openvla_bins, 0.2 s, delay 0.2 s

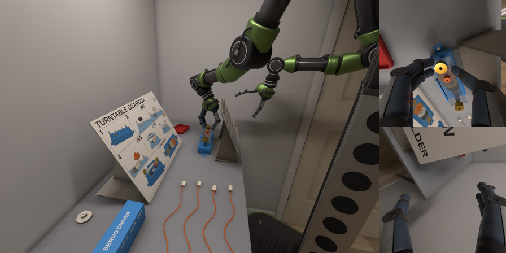R 309 -119 951, -64 52 56, -62 -78 1, 126, tips 0 -75 146, 12 74 147, -12 74 147. L 102 -3 925, -1 92 40, 78 25 -57, 32, tips 0 25 145, 12 -24 146, -12 -24 146. Base. Camera 443, 1 -92 -39

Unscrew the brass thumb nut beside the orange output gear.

128 128 128 128 128 128 255 128 128 128 128 128 128 128 128 128 128 130 128 128 128 128 67 128 128 128 128 128 128 128 128 128 128 128 128
